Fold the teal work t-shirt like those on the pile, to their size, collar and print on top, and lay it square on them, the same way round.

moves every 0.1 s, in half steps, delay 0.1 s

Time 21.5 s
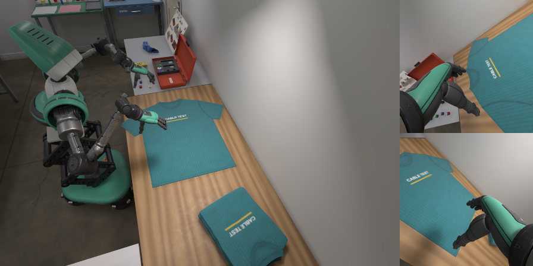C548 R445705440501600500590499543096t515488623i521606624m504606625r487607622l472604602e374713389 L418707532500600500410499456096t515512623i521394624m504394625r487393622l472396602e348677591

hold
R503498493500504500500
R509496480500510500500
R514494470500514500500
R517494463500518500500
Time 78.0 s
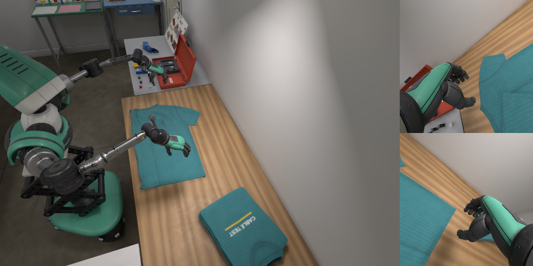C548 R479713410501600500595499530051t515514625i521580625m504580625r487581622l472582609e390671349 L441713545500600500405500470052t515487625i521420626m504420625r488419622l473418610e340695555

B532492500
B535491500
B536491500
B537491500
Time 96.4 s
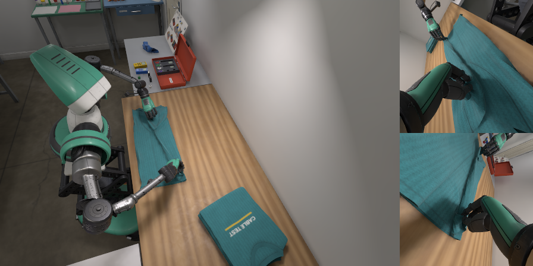C548 R477767415543589514469500595000t517550621i523560627m503552624r488548622l473551609e415697325 L423764520518598506470500595000t521454622i525441627m505449624r488451622l472449610e333698568

R504508500501500494500 L514506503502500499500
R504508500 L512506504501500497500
R504506500502500496500 L511506502501500497500
R504504500 L511506502
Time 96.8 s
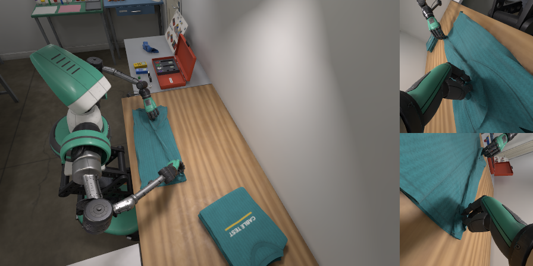C548 R478768415546587515469500595000t517550621i523560627m503552624r488548622l473551609e415697325 L426766521519598506469500595000t521454622i525441627m505449624r488451622l472449610e335701568

R503504498501500497500 L508504502502500499500
L506502501
R500500500
hold
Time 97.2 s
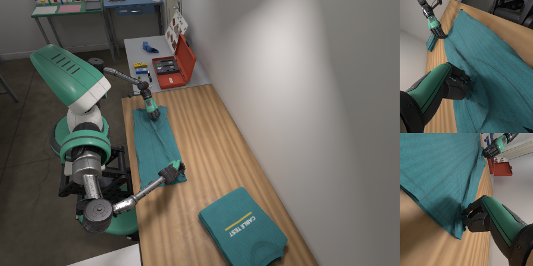C548 R479769415547587516469500595000t517550621i523560627m503552624r488548622l473551609e415697325 L428767521520598507469500595000t521454622i525441627m505449624r488451622l472449610e336702568

hold
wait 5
R503496501 L503488501
R506490501 L507474503500498500500
R506486501 L512464504497496499500
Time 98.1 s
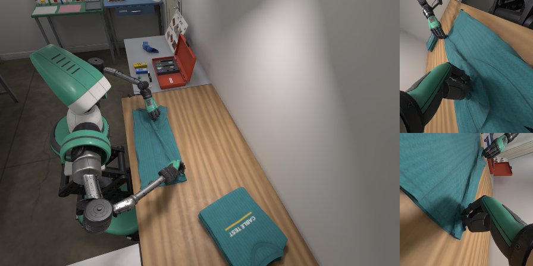C548 R479768415547587516469500595000t517550621i523560627m503552624r488548622l473551609e415697325 L428765521520598507469500595000t521454622i525441627m505449624r488451622l472449610e336702568

R507484500 L515462505497494499500
R508482502 L518460505
R508482502 L520460506500496500500
R511484502 L524460508500494500500
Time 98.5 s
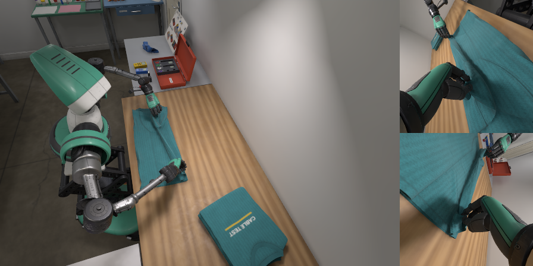C548 R480765415548587516469500595000t517550621i523560627m503552624r488548622l473551609e415697325 L432757522520598506466501594000t521454622i525441627m505449624r488451622l472449610e337702569

R512486504 L527462509499494498500
R515486505 L533462510497494499500
R518486505 L538462511497494499500e533508503
R520488506 L544464512500494500500
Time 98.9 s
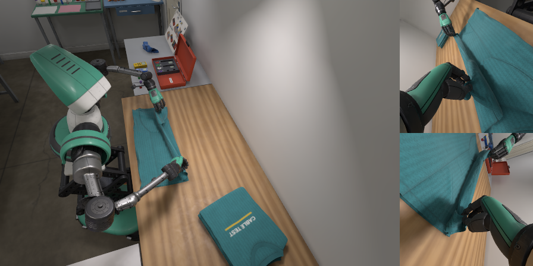C548 R483761416548587516469500595000t517550621i523560627m503552624r488548622l473551609e417695326 L438748524520598506462502592000t521454622i525441627m505449624r488451622l472449610e341704569

R522490508 L549466514500494500500
R523492507 L550472515499494498500
R523494507 L550480515499494498500
R522496508 L547490515
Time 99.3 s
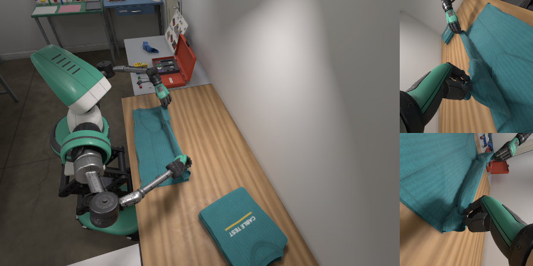C548 R488760418547587516469500595000t517550621i523560627m503552624r488548622l473551609e421692329 L449742528520598506458503591000t521454622i525441627m505449624r488451622l472449610e351707569

R519500507 L547498515500496500500
R518502505 L545504514
R518502505 L542506514499498498500
R518504505501502497500 L541508512499498498500
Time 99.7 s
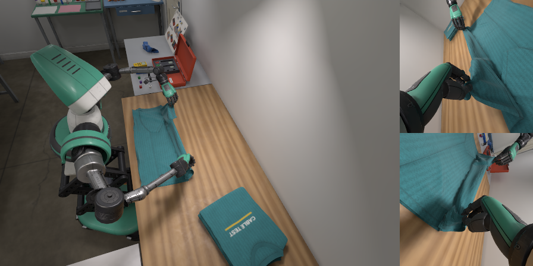C548 R492760419547587516469500595000t517550621i523560627m503552624r488548622l473551609e425689332 L459742530519598506456503590000t521454622i525441627m505449624r488451622l472449610e360710568

R515504505 L537510510500496500500
R514504503500500500500 L531512508
R511504502 L524512508
R501502502 L504508502501500497500
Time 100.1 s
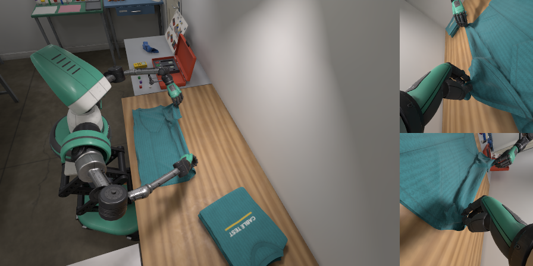C548 R496761420548586516469500595000t517550621i523560627m503552624r488548622l473551609e428688334 L466744533519598506454504589000t521454622i525441627m505449624r488451622l472449610e367713566

R492500498501500497500 L485502495502502496500
R488498496 L471498492502502496500
R487498494501500497500 L467498490502504496500
R485500495502500496500 L466500488502504496500
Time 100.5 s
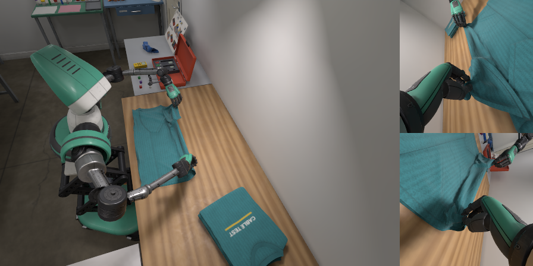C548 R494761420549586516469500595000t517550621i523560627m503552624r488548622l473551609e428689334 L463745532522597507455503589000t521454622i525441627m505449624r488451622l472449610e365713566

R485500495 L465504489502504496500
R484500494500500496500 L463504490502504496500e460482509
R484500494501500494500 L460504490502506496500
R482502495501500494500 L459506488504506495500
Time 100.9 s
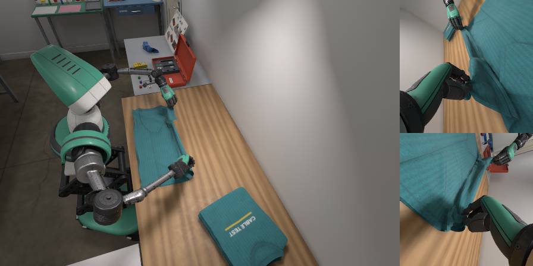C548 R491761419552584516470500595000t517550621i523560627m503552624r488548622l473551609e424690331 L456746530525596508458503591000t521454622i525441627m505449624r488451622l472449610e357710568

R481504493501500494500 L461508487504506495500
R481504493501500494500 L462514489503506493500
R480508494503500493500 L460522490503506493500
R482510495503500493500 L460528490505506492500
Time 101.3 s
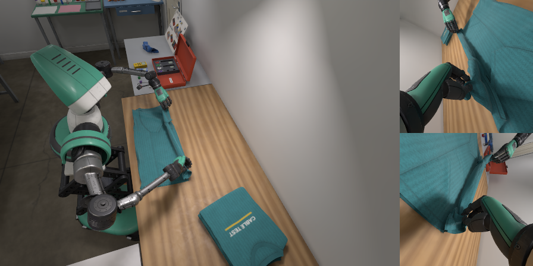C548 R487762417555582517470500595000t517550621i523560627m503552624r488548622l473551609e419694327 L447748527530595510462503593000t521454622i525441627m505449624r488451622l472449610e348707569

R485510495503500493500 L465530489505506492500
R485510495501500494500 L467530490503506493500
R485510495501500494500 L471530492504506495500
R488510496 L477530493504504495500
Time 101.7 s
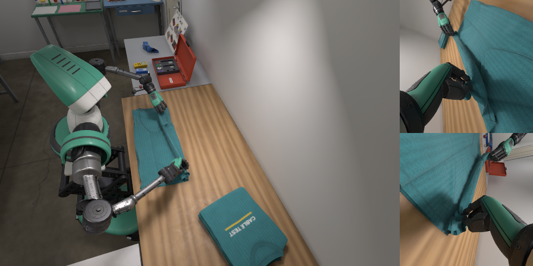C548 R484764416559578519470500595000t517550621i523560627m503552624r488548622l473551609e415698325 L440755525536593511466502594000t521454622i525441627m505449624r488451622l472449610e339703569

R489512498501500497500 L480530494503504498500
R491512497 L481528493502504499500
R492512495501500497500 L482526495
R493510497 L487524494502502499500
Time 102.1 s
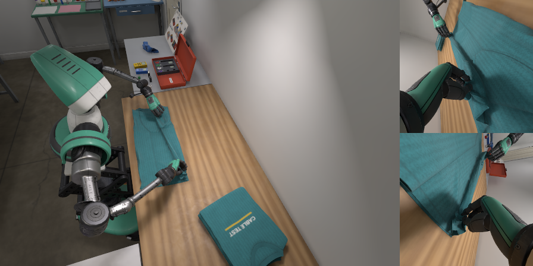C548 R482766416561577519470500595000t517550621i523560627m503552624r488548622l473551609e412700324 L436761524538592512469500595000t521454622i525441627m505449624r488451622l472449610e335701568

R494508499 L491520497502502499500
R497504499 L494512499
hold
hold
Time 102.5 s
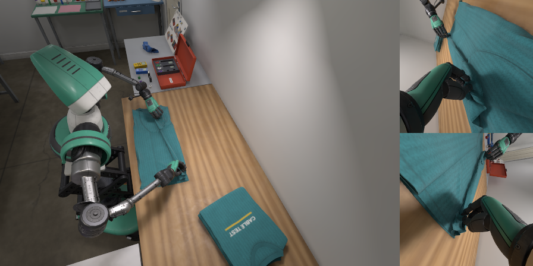C548 R481768415561577520470500595000t517550621i523560627m503552624r488548622l473551609e411701323 L434765523538591512469500595000t521454622i525441627m505449624r488451622l472449610e334700568

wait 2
Rt502521487i496475489m501493496r500501500 Lt498474485i495523490m500506497r500499500
R499500498t500508496i497483494m501498499r500504500l499504500 Lt496487494i496515494m500501499r500496500l500496500
Rt498492502i497493497m501503500r500508500l500506500 L498500501t495503501i497506498m500495501r500492500l501494500
Rt497486504i497497498m500505501r500508500l500506500 Lt495509503i499503499m500493502l500493500
Rt497485504i497496497m500506501r500506500l500506500 Lt494511502i499503498r500495500l500495500
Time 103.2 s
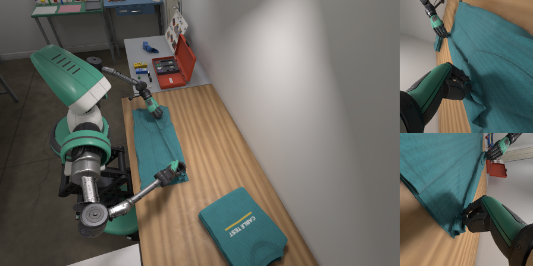C548 R481768415561577520470500595000t518549621i523561627m504552624r488552622l472554609e410702323 L434765523538592512469500595000t520455622i522440627m504448624r488448622l472446610e334700568

Rt497487503i498497498m500505501 Lt495509502m499497501l500497500
Ri498502499m500505500r500504500l500506500 Lt498508500i499498499m500496500r500496500l500495500
R497498499t500497500m500503500 L499498498t500503500m500497500
Rt500497499i500506500m500504500r500506500l500506500 Lt501503500i500495500m500496500r500494500l500495500
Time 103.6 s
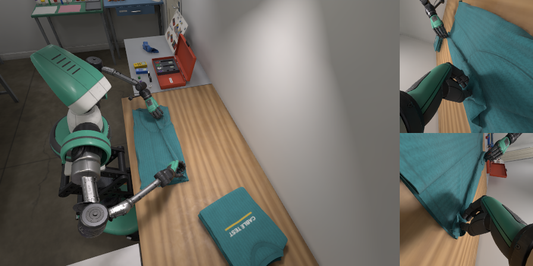C548 R481768415561577520470500595010t515533625i520557624m504559625r488558622l472560609e410702323 L434765523538592512469500595009t514466625i521442625m504442626r488442622l473440610e334700568

R496498498i501504501 L497498499t501502500m500497500l500496500
Rt500496500i501505501m500505500r500505500l500505500 Lt501504500i501495501m500495500r500495500l500495500
R496498498i501504501r500504500 L497500499i500496501r500496500l500496500
Rt500495500i500506500m500505500r500505500l500505500 L496500498t500504500i500496501m500496500r500496500l500496500
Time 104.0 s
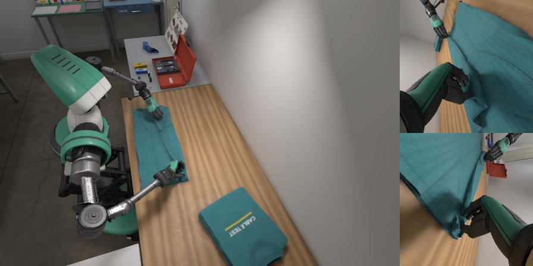C548 R480768415561577520470500595018t515530624i521563625m504563625r488564622l472566609e409702323 L433765523538591513469500595018t515470625i521437625m504437625r488436622l472434610e334700568

R496498498m500504500r500504500l500504500 Lt500504500i500495500m500496500r500496500l500496500
Rt500496500i500504500m500504500r500504500l500504500 L497498499t500504500r500497500
R496498498t501496500i500504500m500504500r500504500l500504500 L497498499499500498500t500505500i500495500m500495500r500495500l500495500
Rt501495500i500504500m500504500r500504500l500505500 Lt500503500i500497500m500497500r500497500l500497500
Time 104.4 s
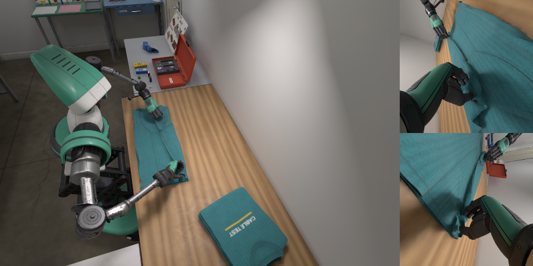C548 R480768414561577520470500595028t514525624i521569625m504569625r488569622l472571609e408703322 L433765523538592512469500595027t515474625i521432626m504432625r488431622l472429610e333699568

R497498499t500495500i500505500m500505500r500505500l500505500 Lt500506500i500495500m500494500r500494500l500494500
R497500499t500496500 L499498498t500503500i500497500m500497500r500497500l500497500
R497500499t500495500i500505500m500505500r500505500l500505500 L497498499t500507500i500494500m500494500r500494500l500494500
hold
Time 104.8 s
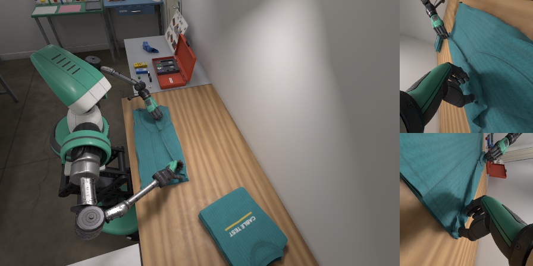C548 R479767414561577520470500595039t515520624i521574625m504574625r488575622l472577609e407704322 L433765523539591512469501595038t515479625i521427626m504426625r488426622l472424610e333699568

hold
hold
hold
R496494498t500499500 L497496499
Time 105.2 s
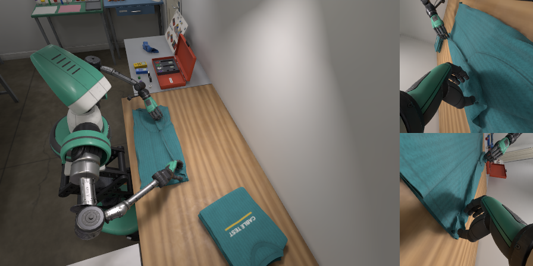C548 R479767414561577520470500595046t515516624i521578625m504578625r488578622l472581609e407704322 L432764523539591512469501595047t515484625i521422626m504422626r488422622l472420610e332699568

R488488496499500503500 L494488499499500503500
R481482493497500507500i500501500m500501500r500501500 L492478498499500506500i500499500m500499500
R479476490497500509500 L489474498499500506500
R482472490498500511500t500499500 L489472498499500506500t500501500r500499500l500499500
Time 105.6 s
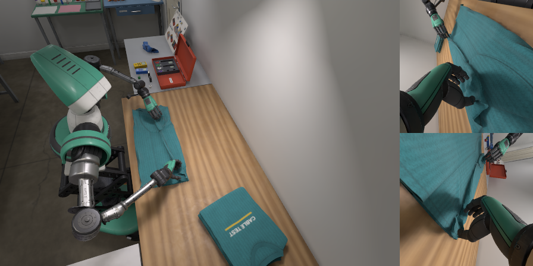C548 R476765413559579519470500595047t515516624i521578625m504578625r488578622l472581609e404707321 L431761523537592512469500595047t515484625i521422626m504422626r488422622l472420610e332698568

R487470494499502513500 L492470498497500507500
R492468495497504514500 L496468500497500509500
R496466493496506517500 L498466504497498509500
R500464493496506519500i500501500m500501500r500501500l500501500 L500464507497496509500i500499500r500499500
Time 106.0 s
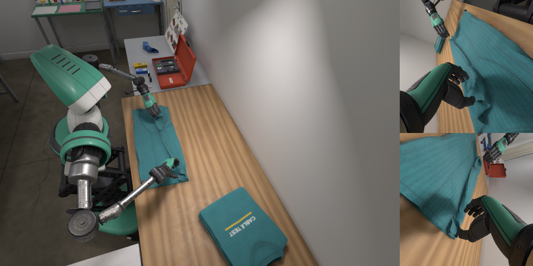C548 R473758411551584516472499596048t515515624i521578625m504578625r488579622l472581609e401709321 L429755522531594510469500595048t515485625i521422626m504421626r488421622l472419610e331696567

R502462492497508521500 L499464510495494510500
R501462490499508520500t500499500 L499464510495494510500t500501500m500499500l500499499
R501462490497508518500 L499464513497496509500
R502462489497508518500l500501500 L499464513497496509500l500499500
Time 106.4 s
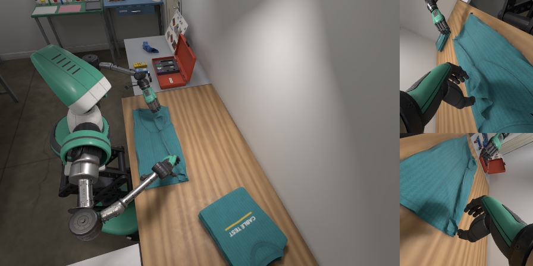C548 R473751410540591513477497597049t515515624i521579625m504579625r488580622l472581609e403707321 L429748524525596508466501594049t515485625i521421626m504421626r488420622l472419610e331696568

R503464491497506518500 L500466514497496509500
R505466490496506517500t500499500i500501500m500501500r500501500 L500470514495496508500i500499500r500499500l500499500
R505468490497506514500 L501472516495496508500
R505472490497506514500 L500474514497496507500t500501500m500499500
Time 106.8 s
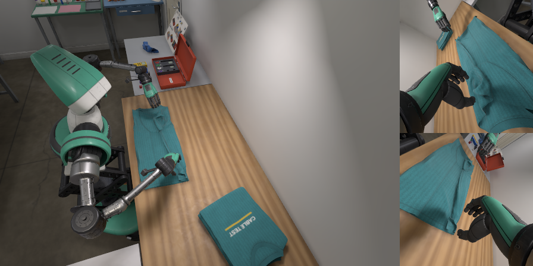C548 R473743407527596508483496598051t515514624i521580625m504580625r488580622l472582609e407703322 L428740527518598505463502593050t515486625i521420626m504421626r488420622l472418609e333696568

R503476491499504513500 L499478513497498507500
R503480493498504508500 L499484510499498506500
R501490497499502503500 L500492504
R500498500 L500498500500500500500
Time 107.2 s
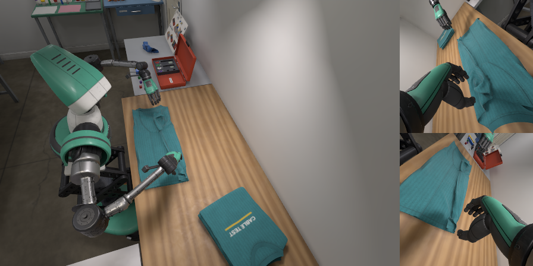C548 R473738405520598507486496599051t515514624i521580625m504580625r488580622l472582609e409701323 L428736530514599504461501592052t515486625i521420626m504420626r488419622l472417609e334697568

hold
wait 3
L500502500
hold
hold
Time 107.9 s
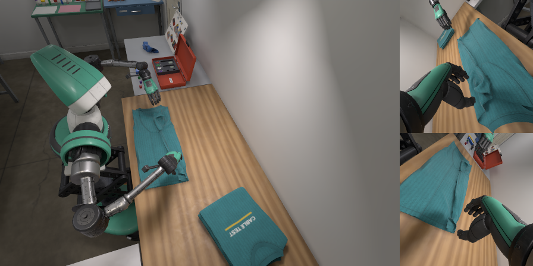C548 R473739405520598507486496599051t515514624i521580625m504580625r488580622l472582609e409701323 L428736530514599504462501592052t515486625i521420626m504420626r488419622l472417609e334697568

hold
B496500500
B485500500
B471501500
B457501499
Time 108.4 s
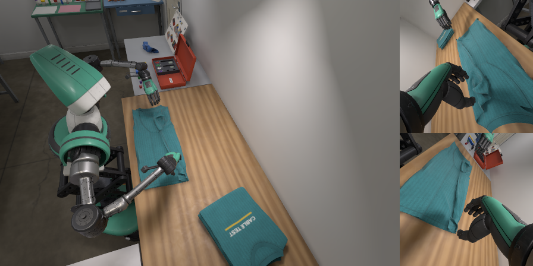C548 R471739404520598507486496599051t515514624i521580625m504580625r488580622l472582609e407701322 L426737529513599504462501592052t515486625i521420626m504420626r488419622l472417609e332697567

B447501499
B443501499
B445501499
B451501499
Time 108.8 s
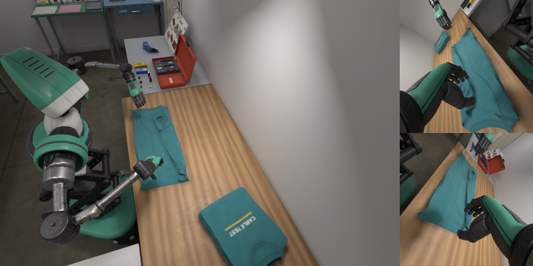C548 R447738397521598507486496599051t515514624i521580625m504580625r488580622l472582609e386701316 L402736522514599504462502592052t515486625i521420626m504420626r488419622l472417609e312697561

B462500500
B476500500
hold
hold
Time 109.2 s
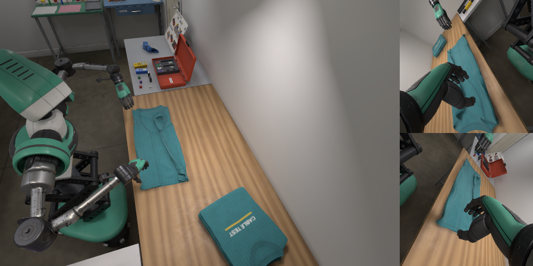C548 R433738392521598507486496599051t515514624i521580625m504580625r488580622l472582609e370701311 L388736517514599504462502592052t515486625i521420626m504420626r488419622l472417609e296697556

hold
hold
hold
hold
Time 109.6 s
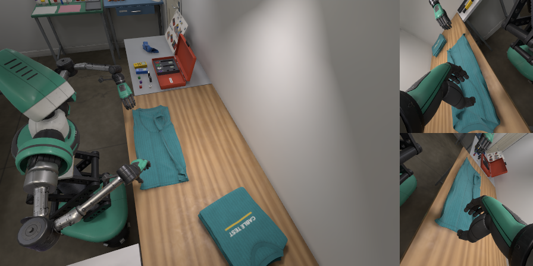C548 R435739393520598507486496599051t515514624i521580625m504580625r488580622l472582609e370701311 L390737518514599504462501592052t515486625i521420626m504420626r488419622l472417609e296697557

hold
hold
hold
hold
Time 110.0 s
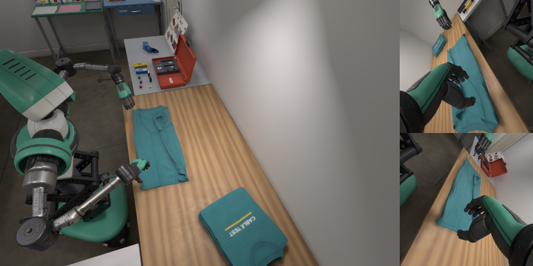C548 R434739393520598507486496599051t515514624i521580625m504580625r488580622l472582609e369701311 L390736518514599504462502592052t515486625i521420626m504420626r488419622l472417609e296697556

R505500504498506501500t500498500i500502500m500502500r500502500l500502500 L504500500501494502500t500502500i500498500m500498500r500498500l500498500
R513502509498512504500t500497500i500503500m500503500r500503500l500503500 L514504500499488503500
R518506510498514504500t500497500i500503500r500503500l500503500 L522506500499484503500t500503500i500497500m500497500r500497500l500497500
R521506510498516504500r500502500 L523506502500482504500
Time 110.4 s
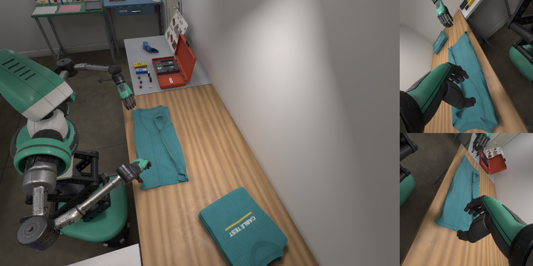C548 R436739394519598504492497600055t515512624i521582625m504582625r488583622l472585609e371699311 L391737518512599505457501590055t514488625i521418626m504418626r488418622l472415609e297698557

R522506512499520506500t500497500i500503500m500503500r500503500l501503500 L524506501500478504500t501503500i500497500m500497500r500497500l500497500
R525506513497522507500i500502500m500502500 L526506500500478504500
R526506514496522505500t500496500i500503500m500503500r500503500 L527508502499476506500t500504500i500497500m500497500r500497500l501500501
R527506516496522505500t500498500l500501500 L529508501500476507500l501499500
